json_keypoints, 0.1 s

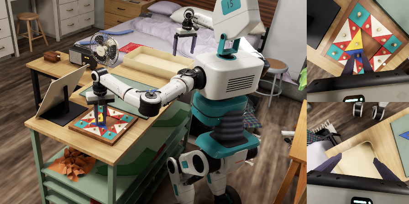R 544 -70 962, 0 0 -100, 0 100 0, 128. L 178 629 820, 0 0 -100, -14 -99 0, 27. Base. Camera -965 1003 1687, 74 -43 -52, -46 -89 8
{"right": {"points": [544.0, -69.8, 1081.6, 544.1, -143.8, 961.6, 544.1, 4.2, 961.7]}, "left": {"points": [178.9, 628.9, 940.1, 175.1, 605.6, 820.1, 181.7, 652.3, 820.1]}, "base": [0.0, 0.0, 0.000]}

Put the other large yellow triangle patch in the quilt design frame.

{"right": {"points": [544.0, -69.9, 1081.4, 544.0, -143.9, 961.4, 544.1, 4.1, 961.4]}, "left": {"points": [182.0, 623.0, 958.1, 178.4, 599.8, 838.1, 185.1, 646.4, 838.1]}, "base": [-0.2, 0.0, 0.000]}
